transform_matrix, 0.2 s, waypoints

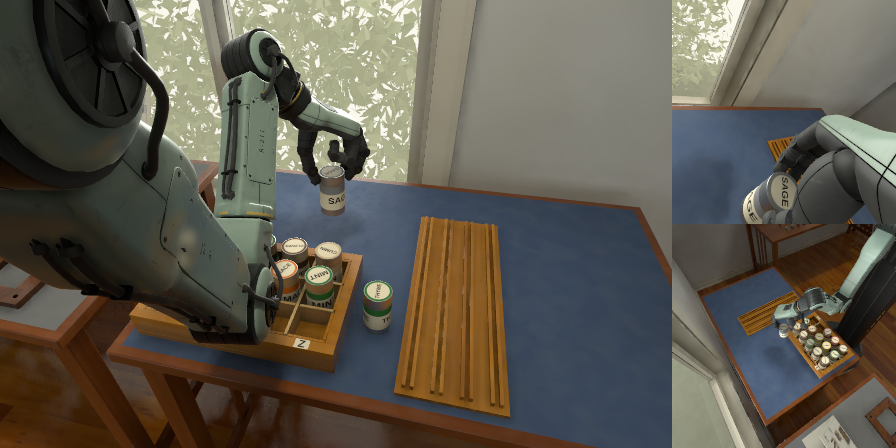R 603 99 201, 0 0 -100, 75 -66 0, 42, tips 19 25 148, 31 85 150, 9 87 150, -14 51 67. Base. Camera -21 -219 622, 71 35 -61, 43 -90 -3
matrix: 0.656 0.755 -0.001 0.603 0.755 -0.656 0.003 0.099 0.002 -0.003 -1.000 0.201; gripper: 0.042; thumb: 0.019 0.025 0.148; index: 0.031 0.085 0.150; middle: 0.009 0.087 0.150; ring: -0.014 0.051 0.067
base: 0.000 0.000 0.000

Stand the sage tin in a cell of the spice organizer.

gripper: 0.028; thumb: 0.020 0.035 0.147; index: 0.030 0.078 0.149; middle: 0.008 0.083 0.149; ring: -0.014 0.051 0.068
base: -0.001 0.000 0.000
